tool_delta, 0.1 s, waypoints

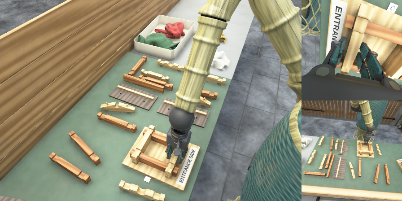R 98 817 512, -1 100 0, -90 -1 43, 40. Base. Camera 880, -1 70 71, 100 1 0

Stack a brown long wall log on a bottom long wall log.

R500500485500499501500 B499500500
